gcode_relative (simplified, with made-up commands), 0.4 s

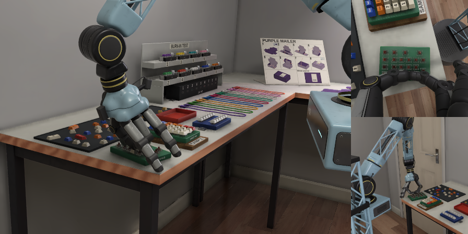R 583 8 25, -20 -32 -93, -85 52 0, 0, tips 0 -11 156, 30 111 167, 0 7 158, -30 110 168. Camera 286 900 340, 21 -95 -24, -97 -23 4

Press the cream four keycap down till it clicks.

G91 G1 X0.3 Y0.0 Z3.3
M100 (index) 0.0 -6.6 4.0
M100 (ring) 0.0 -7.5 5.0
